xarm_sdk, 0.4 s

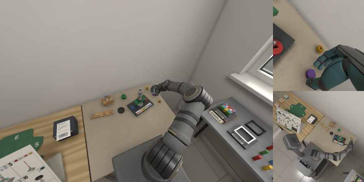R 532 -267 23, 3 3 -100, 100 8 3, 31, tips 13 18 105, 18 61 106, 4 61 105. Base. Camera 12 126 749, 62 -27 -74, -40 -92 0
arm.set_servo_cartesian([532.4, -267.1, 22.8, 178.1, -1.6, 94.9])
arm.set_gripper_position(322)
arm.move_thumb(13.0, 18.0, 104.5)
arm.move_index(17.6, 61.0, 105.8)
arm.move_middle(3.8, 61.3, 105.4)
base.move(0.0, 0.0, 0.0)

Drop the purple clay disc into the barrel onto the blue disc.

arm.set_servo_cartesian([532.3, -267.3, 14.5, 178.1, -1.6, 95.0])
arm.move_thumb(12.8, 18.1, 104.5)
arm.move_index(17.6, 61.1, 105.7)
arm.move_middle(3.7, 61.4, 105.5)
base.move(0.1, -0.1, 0.0)
